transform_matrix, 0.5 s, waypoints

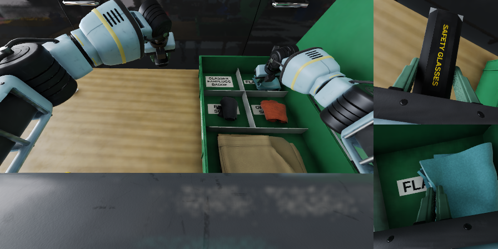R 745 -391 40, 44 -11 -89, -2 -99 12, 4. L 722 115 180, 53 12 -84, 24 -97 1, 55. Base. Head 0 58. Camera 164 0 518, 53 0 -85, 0 -100 0
right matrix: 0.895 -0.019 0.445 0.745 0.036 -0.993 -0.115 -0.391 0.444 0.119 -0.888 0.040; gripper: 0.004
left matrix: 0.813 0.239 0.530 0.722 0.204 -0.971 0.125 0.115 0.545 0.007 -0.839 0.180; gripper: 0.055
base: 0.000 0.000 0.000
head: 0.002 1.010

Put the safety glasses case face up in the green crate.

right matrix: 0.895 -0.019 0.445 0.745 0.006 -0.998 -0.055 -0.406 0.445 0.052 -0.894 0.079; gripper: 0.002
left matrix: 0.813 0.239 0.531 0.721 0.204 -0.971 0.125 0.115 0.545 0.007 -0.838 0.180; gripper: 0.048
